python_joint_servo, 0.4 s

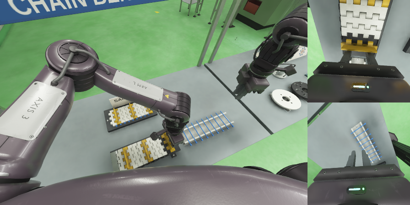R joints 145 69 -144 108 -84 16 41, 422 -400 247, 0 0 -100, -99 17 0, 19. L joints 95 -10 -115 97 -61 4 -56, 305 -107 68, -5 -2 -100, 95 30 -5, 44. Torso joints 805. Base. Camera 127 -10 664, 56 -5 -83, -8 -100 0
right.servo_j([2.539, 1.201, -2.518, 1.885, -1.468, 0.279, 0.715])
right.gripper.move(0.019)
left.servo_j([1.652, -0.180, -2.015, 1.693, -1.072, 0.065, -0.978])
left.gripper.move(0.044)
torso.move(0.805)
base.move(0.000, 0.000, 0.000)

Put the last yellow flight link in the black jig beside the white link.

right.servo_j([2.538, 1.200, -2.517, 1.884, -1.467, 0.280, 0.716])
left.servo_j([1.647, -0.202, -2.036, 1.698, -1.077, 0.018, -0.954])
left.gripper.move(0.034)
